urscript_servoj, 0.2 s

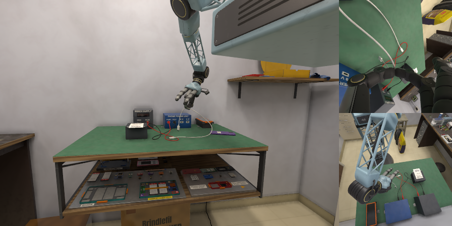R joints -14 71 -48 80 -109 -86 -5, 771 -42 991, -18 51 -84, -62 60 50, 0, tips 0 -13 158, 30 102 173, 0 6 162, -30 102 173. Torso joints 696. Camera -81 423 1076, 92 -38 -12, -38 -92 1
servoj([-0.2486, 1.2451, -0.8408, 1.4015, -1.9056, -1.5050, -0.0900])
rq_move(255)
set_thumb([0.000, -0.013, 0.158])
set_index([0.030, 0.102, 0.173])
set_middle([0.000, 0.006, 0.162])
set_ring([-0.030, 0.102, 0.173])
set_torso([0.696])

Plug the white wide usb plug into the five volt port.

set_thumb([0.000, -0.010, 0.156])
set_middle([0.000, -0.001, 0.158])
